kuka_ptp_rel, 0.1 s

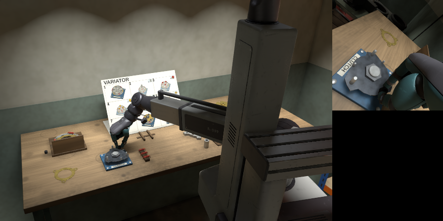R joints -34 83 146 36 -71 -75, 525 460 903, 0 0 -100, -19 98 0, 0, tips 16 39 122, 16 61 122, 7 32 70, -8 28 64, -17 31 56. Torso joints 677. Base. Camera -625 502 1674, 87 -19 -46, -21 -98 2

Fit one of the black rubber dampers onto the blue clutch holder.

PTP_REL {A1 0.01, A2 -0.13, A3 0.4, A4 0.03, A5 0.09, A6 -0.09}
GRIP(0.5)
